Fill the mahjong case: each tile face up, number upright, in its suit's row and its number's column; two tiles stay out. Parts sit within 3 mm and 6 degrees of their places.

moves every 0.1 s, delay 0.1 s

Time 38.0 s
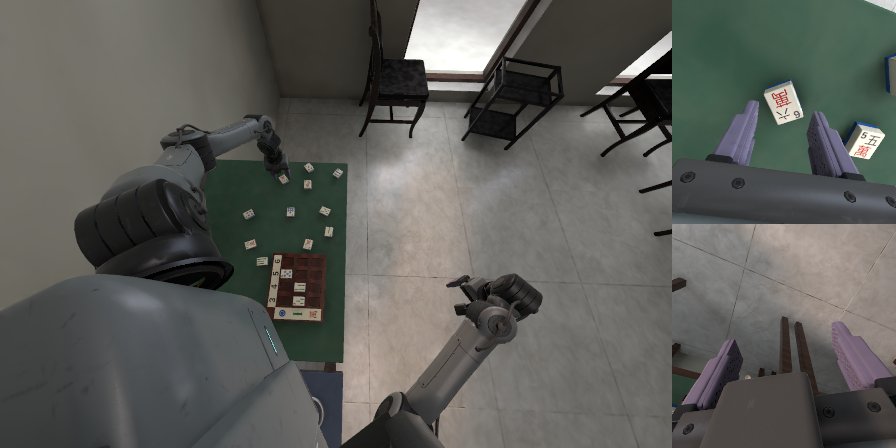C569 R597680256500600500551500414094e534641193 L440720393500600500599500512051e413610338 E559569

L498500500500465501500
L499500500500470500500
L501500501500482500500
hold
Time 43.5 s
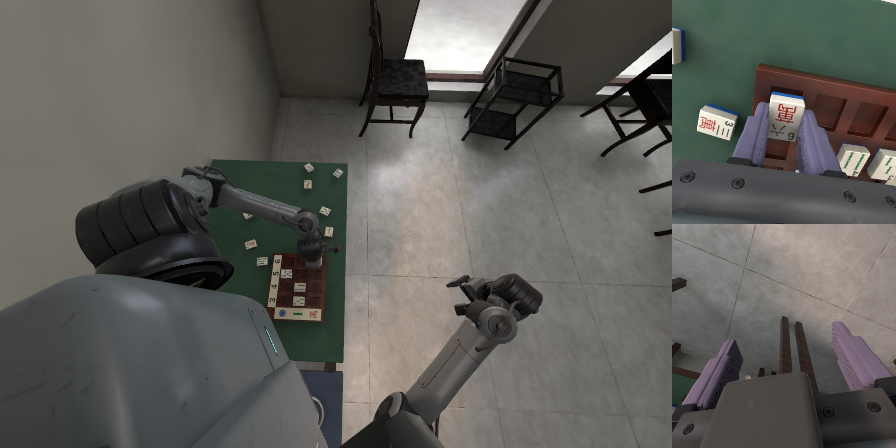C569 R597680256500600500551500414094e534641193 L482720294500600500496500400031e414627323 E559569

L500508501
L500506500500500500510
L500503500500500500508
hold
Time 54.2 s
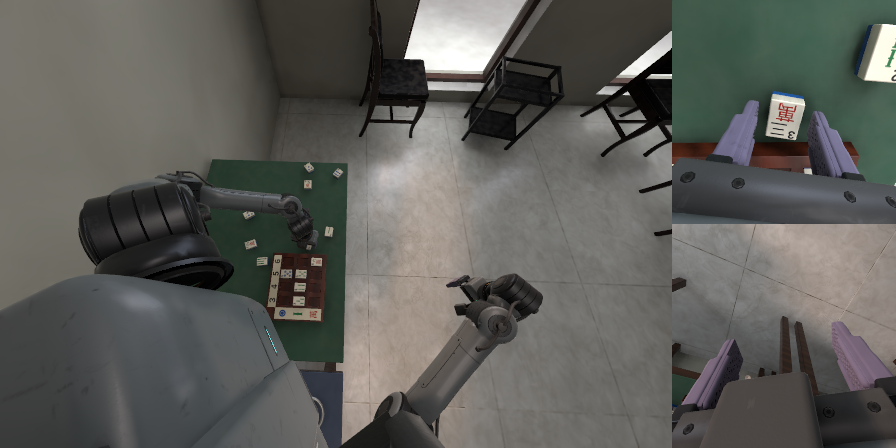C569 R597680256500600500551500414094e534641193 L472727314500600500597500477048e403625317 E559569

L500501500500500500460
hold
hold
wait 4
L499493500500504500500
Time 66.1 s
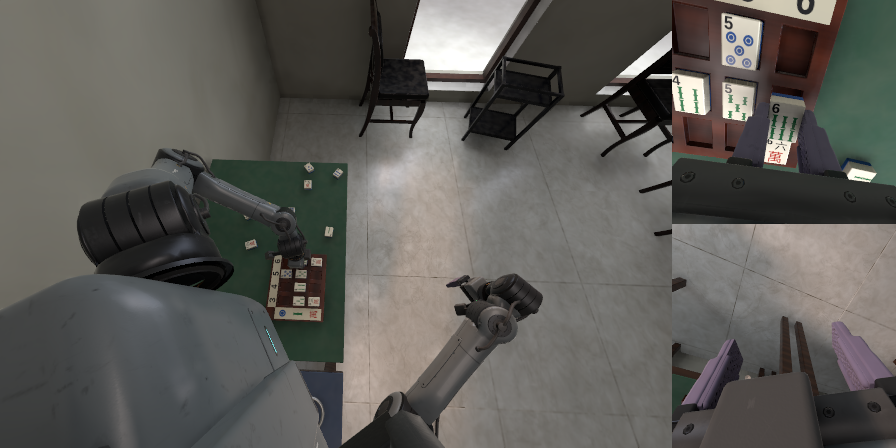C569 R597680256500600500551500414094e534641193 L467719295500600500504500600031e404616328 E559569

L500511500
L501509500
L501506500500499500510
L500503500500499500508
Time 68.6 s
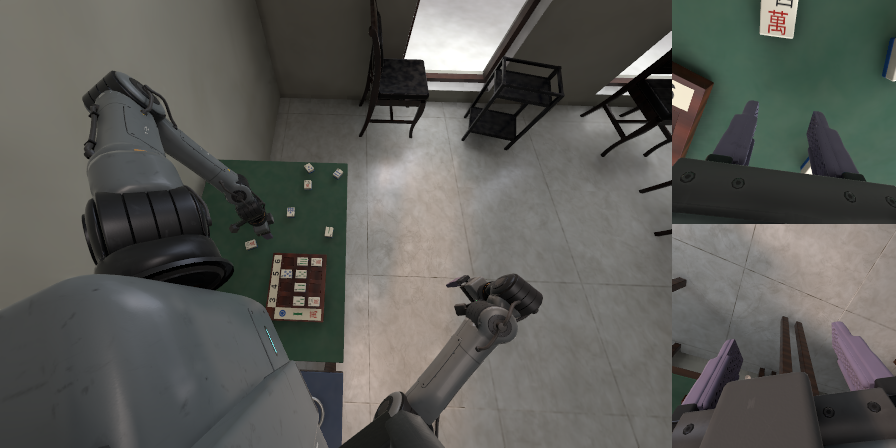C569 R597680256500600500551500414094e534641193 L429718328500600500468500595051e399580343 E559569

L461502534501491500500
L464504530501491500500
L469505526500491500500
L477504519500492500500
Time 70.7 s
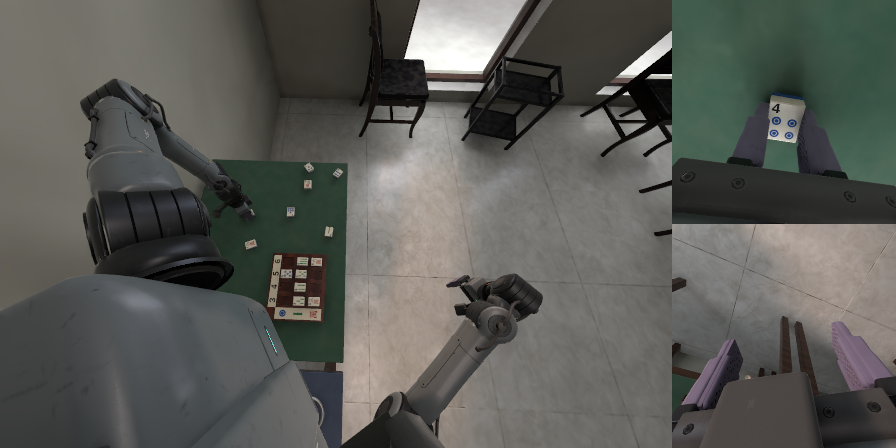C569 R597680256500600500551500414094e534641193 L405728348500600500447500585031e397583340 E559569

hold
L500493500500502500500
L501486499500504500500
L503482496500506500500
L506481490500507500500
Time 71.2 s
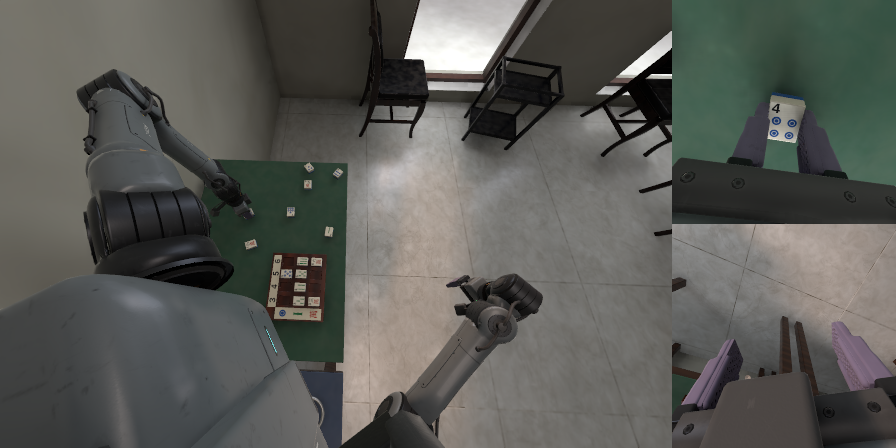C569 R597680256500600500551500414094e534641193 L406723348500600500452500588031e399578343 E559569

L511483480500507500500
L517486472500507500500
L522490463500508500500
L526494458500508500500
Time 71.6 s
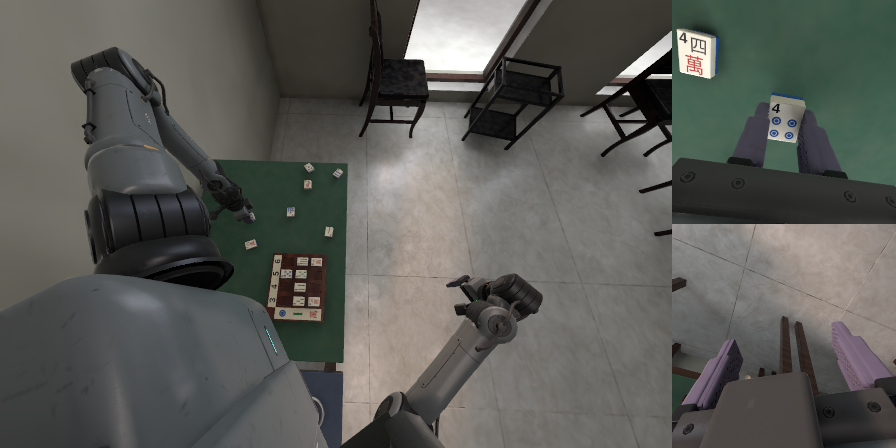C569 R597680256500600500551500414094e534641193 L411717338500600500461500592031e402573346 E559569

L527497456500508500500
L527499456500508500500
L527500456500507500500
L527500456499507500500
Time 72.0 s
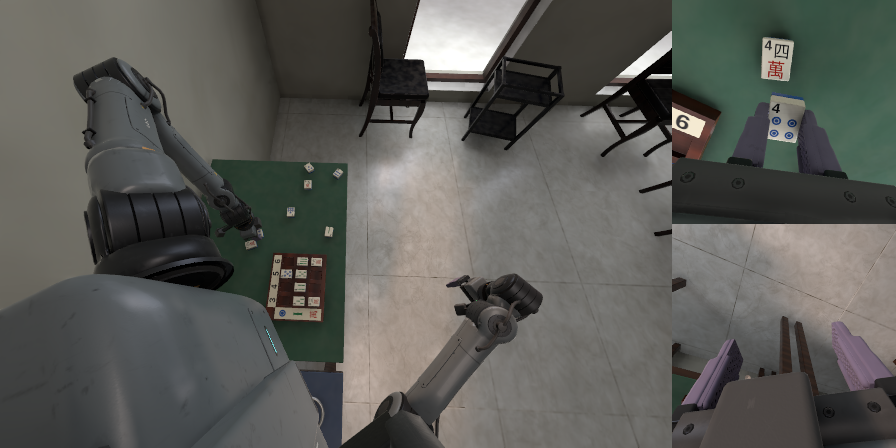C569 R597680256500600500551500414094e534641193 L424716316500600501473499596031e399578343 E559569

L527500456499508500500
L527500457500508500500
L526500456500507500500
L526500456500507500500
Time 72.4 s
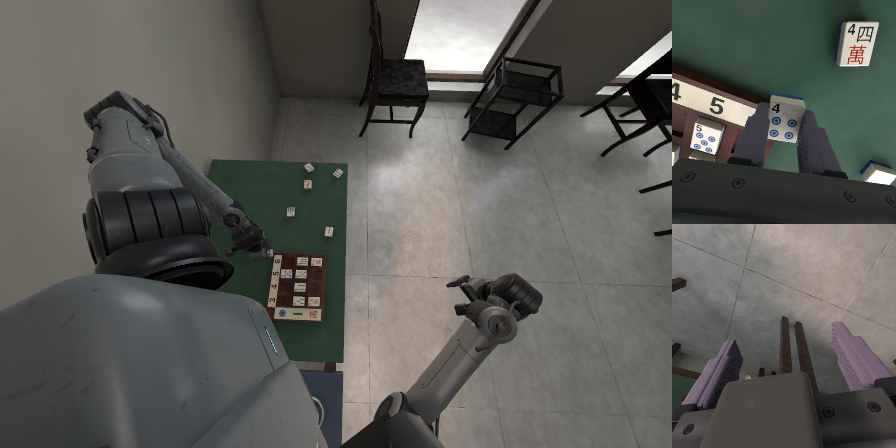C569 R597680256500600500551500414094e534641193 L436716297500600500485500599031e394591335 E559569

L527501456500508500500
L527502457500508499500
L524503460500507499500
L520503466500507500500
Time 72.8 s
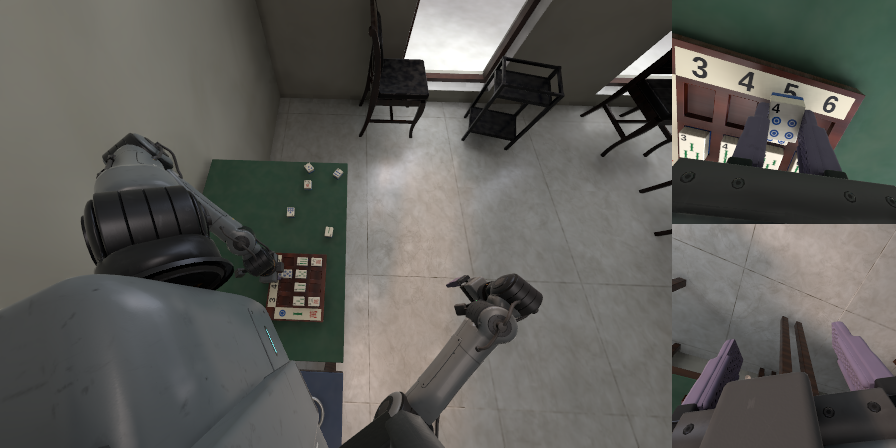C569 R597680256500600500551500414094e534641193 L446716280500600500495500600031e392604327 E559569

L515503476500506500500
L509502485500505500500
L504501493
hold
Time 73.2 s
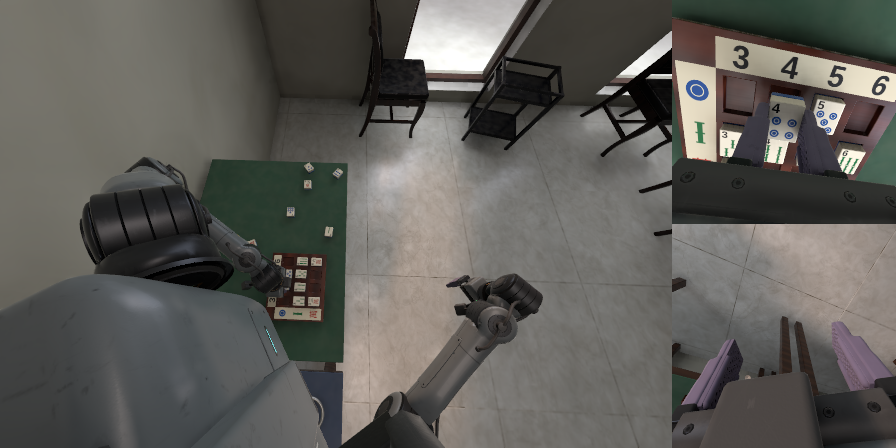C569 R597680256500600500551500414094e534641193 L452718270500600500504500600031e393614319 E559569

hold
hold
L500505500
L500511500
L500512500
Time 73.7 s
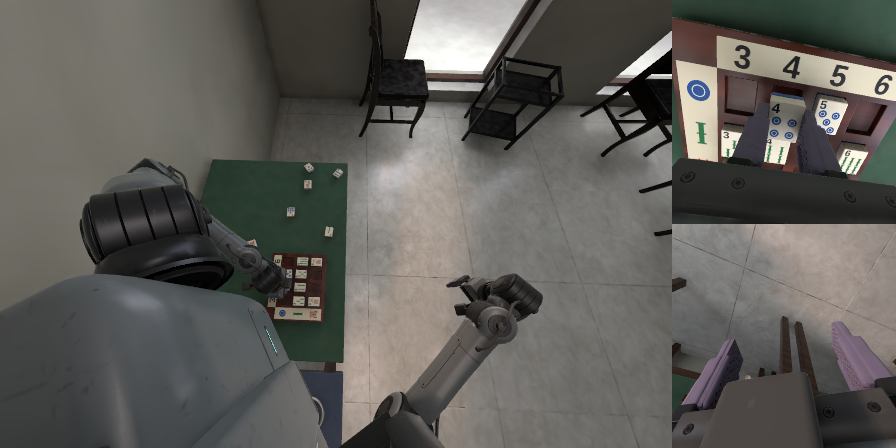C569 R597680256500600500551500414094e534641193 L452719270500600500504500600031e393616318 E559569

L499511500
L499509500
L500506500500500500510
L500503500500500500508
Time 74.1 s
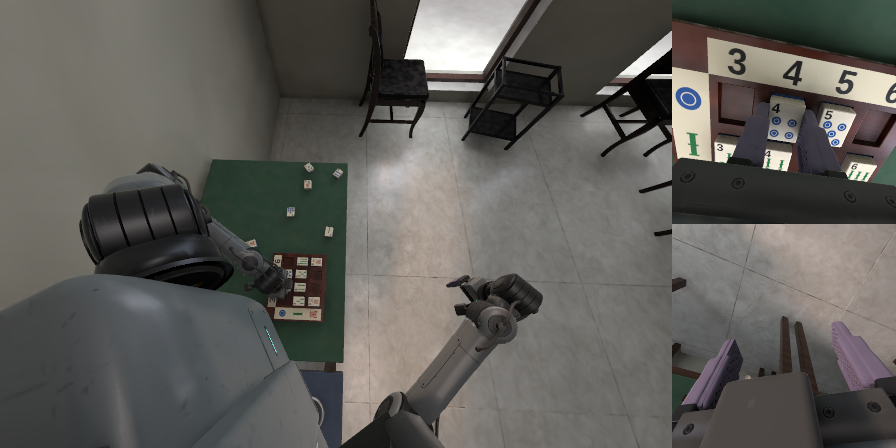C569 R597680256500600500551500414094e534641193 L452723270500600500504500600031e394617317 E559569

hold
L500500500
hold
hold
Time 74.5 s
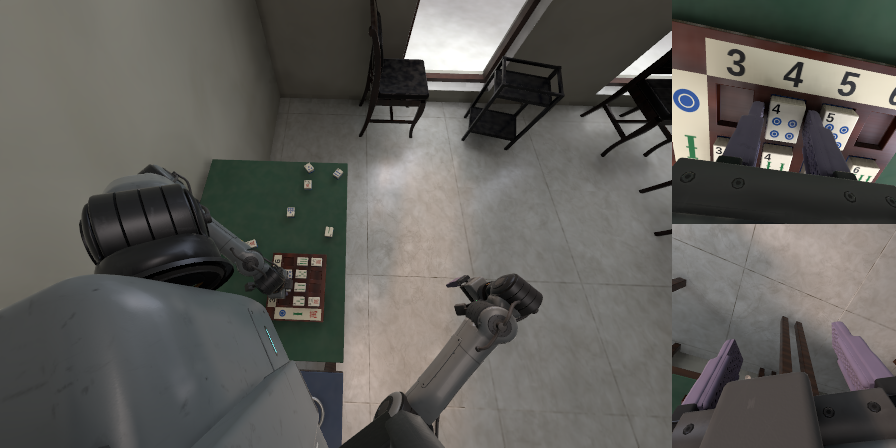C569 R597680256500600500551500414094e534641193 L452724270500600500504500600040e394618317 E559569

hold
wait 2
L500495500
L499491501
L496489505500498500500
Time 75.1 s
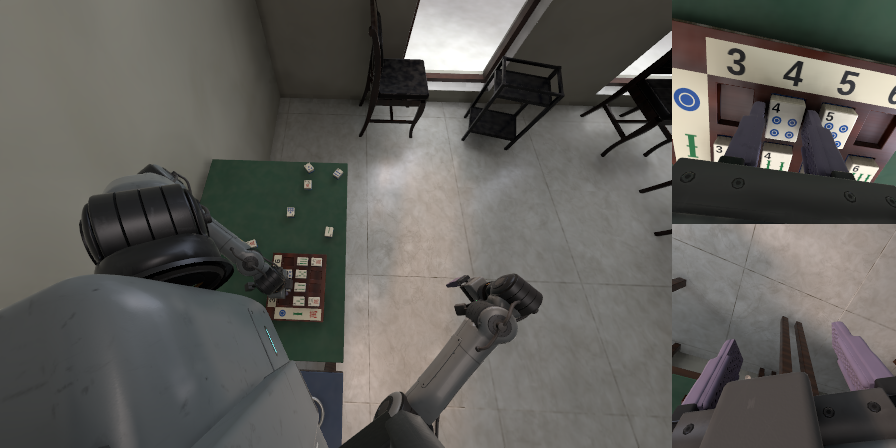C569 R597680256500600500551500414094e534641193 L452723270500600500504500600039e393616318 E559569

L491489509500496500512
L483492517500494500500
L477495525500492500500
L470498533500491500500
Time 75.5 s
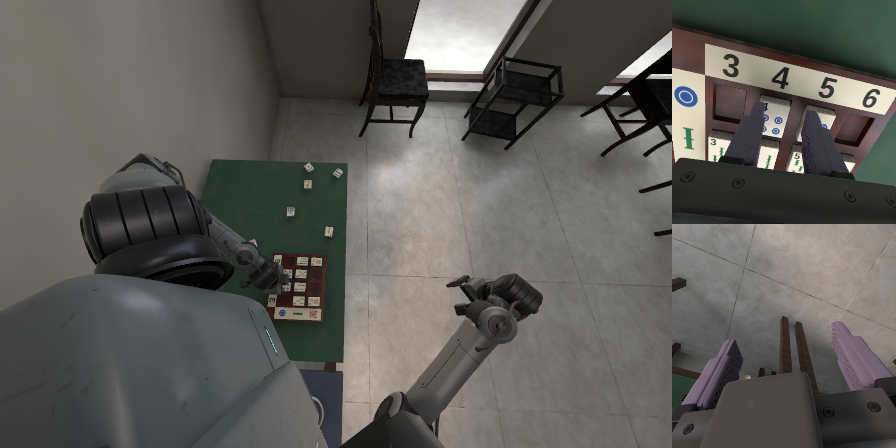C569 R597680256500600500551500414094e534641193 L448719274500600500498500600039e391611321 E559569

L466500538500491500500
L464500540500491500500
L463500539500491500500
L464501538500492500500
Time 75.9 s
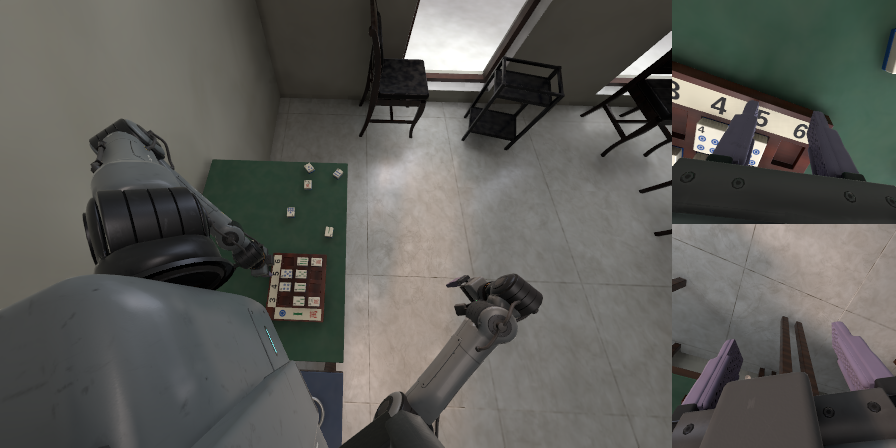C569 R597680256500600500551500414094e534641193 L434718290500600500484500599051e391595331 E559569

L464502538500492500500
L467504535500491500500
L472505530500491500500
L480504521500493500500
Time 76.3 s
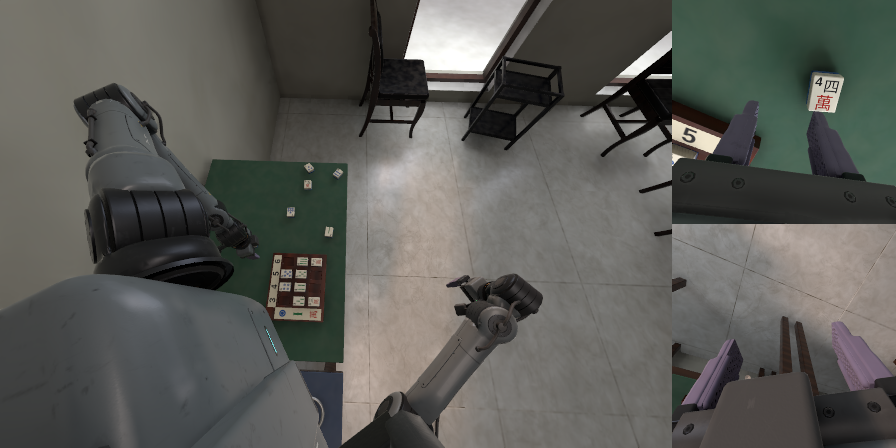C569 R597680256500600500551500414094e534641193 L418719307500600500471500596051e394583339 E559569

L487503514500495500500
L493502507
hold
hold
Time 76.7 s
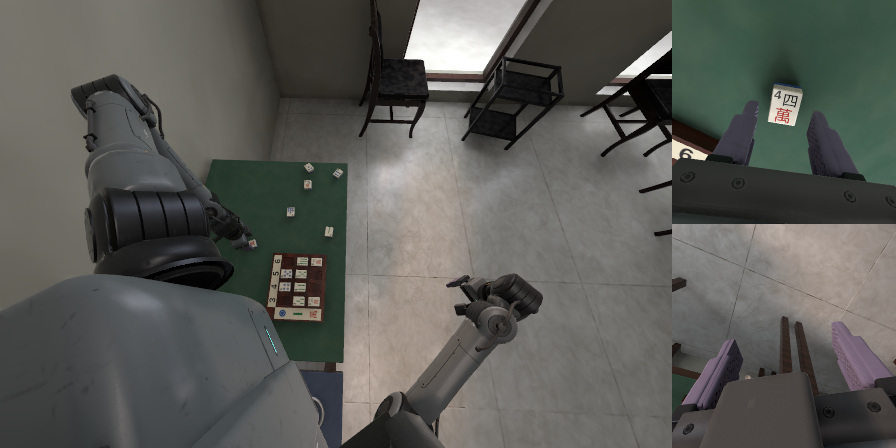C569 R597680256500600500551500414094e534641193 L412721314501600500464500593051e395580340 E559569

hold
L500506500
L500512500
L500514499
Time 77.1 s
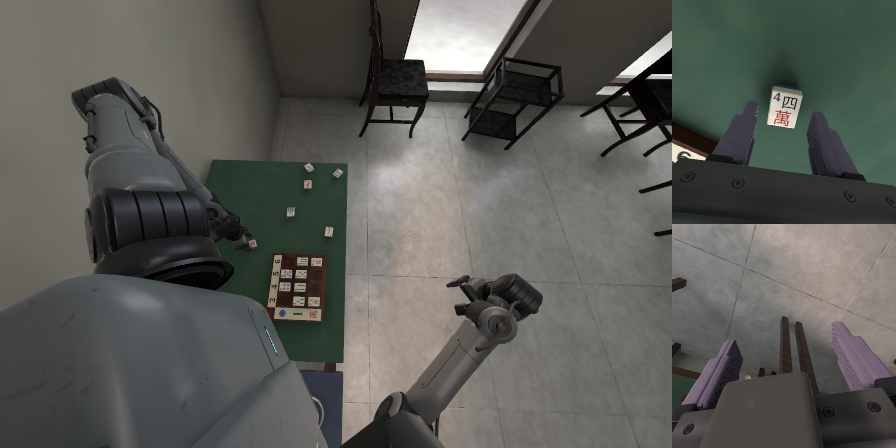C569 R597680256500600500551500414094e534641193 L412723314500600500464500593051e395581339 E559569

L500513499500500501460
L500510500500500501460
L500506501500500500460
L500503501
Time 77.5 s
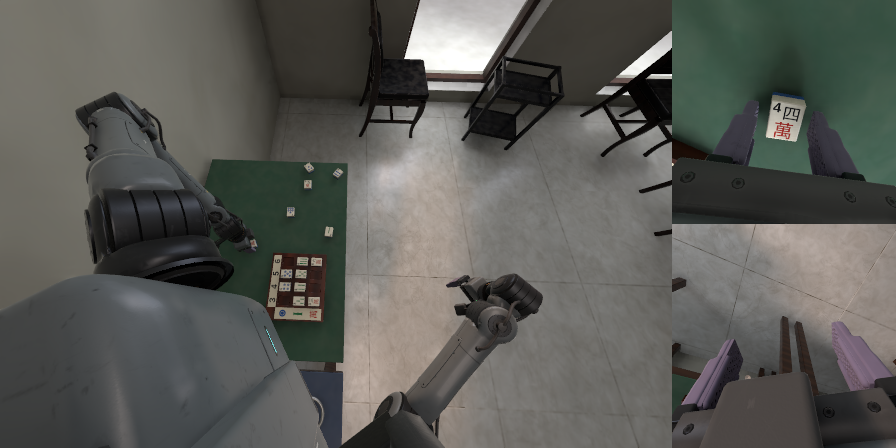C569 R597680256500600500551500414094e534641193 L411728314500600500464500593047e392587336 E559569

L500501500500500500460
L500500500500500500468
hold
L500500500
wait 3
L500493500500501500500
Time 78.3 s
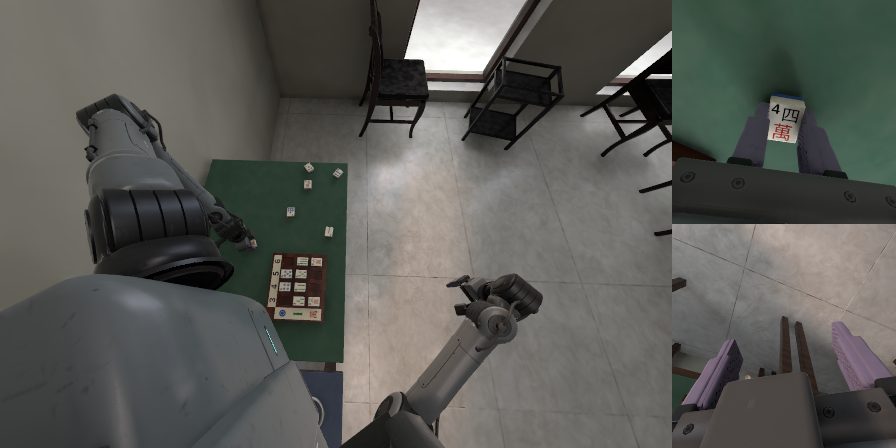C569 R597680256500600500551500414094e534641193 L411728314500600500464500593031e392587336 E559569

L501486500500503500500
L505482497500505500500
L510481493500506500500
L519483487500506500500
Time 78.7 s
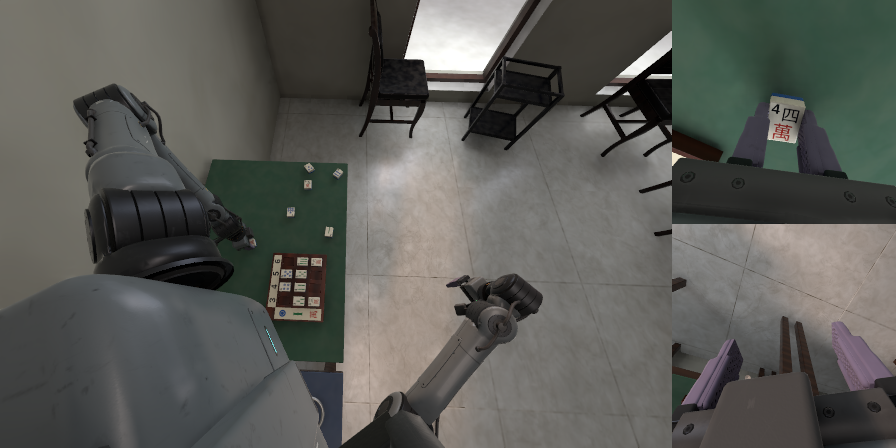C569 R597680256500600500551500414094e534641193 L412723313500600500468500595031e394583339 E559569

L529485482500505500500
L538490476500505500500
L543494472500506500500
L545497471500506500500
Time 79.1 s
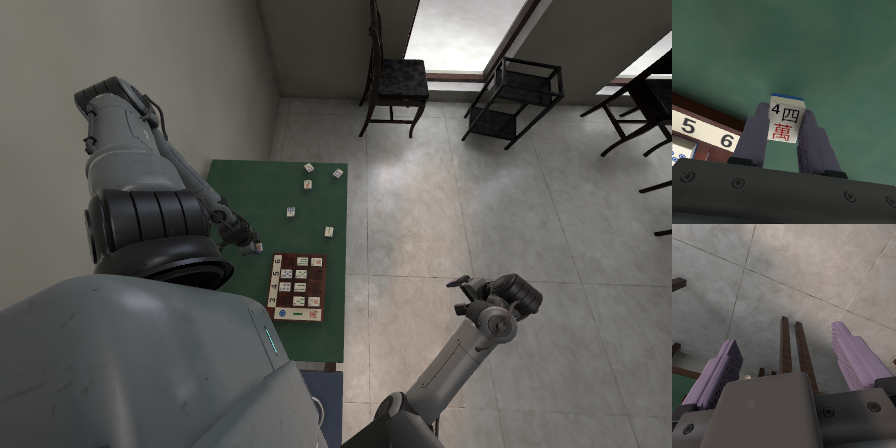C569 R597680256500600500551500414094e534641193 L427716304500600500477500597031e394586338 E559569

L545499471500506500500
L545500472500506500500
L545500472499506500500
L545500471499506500500
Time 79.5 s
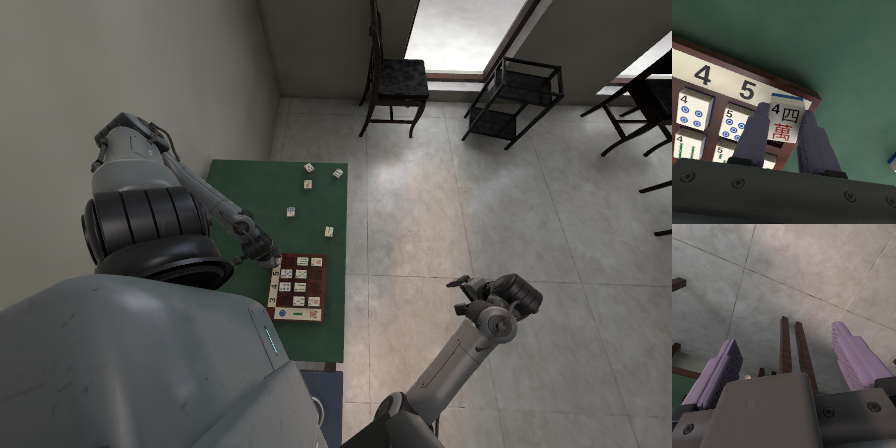C569 R597680256500600500551500414094e534641193 L444716293500600500485499599031e393598332 E559569

L545500471500505500500
L545501471500505500500
L544502472500506500500
L540503475500506500500e527541471
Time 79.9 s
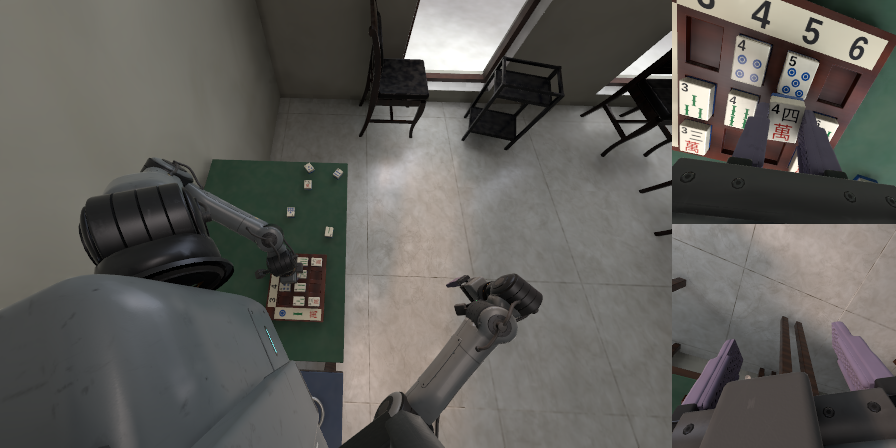C569 R597680256500600500551500414094e534641193 L466716278500600500495500600031e402625316 E559569

L534503478500506500500
L525502484500505500500
L516502490500503500500
L507501495500502500500
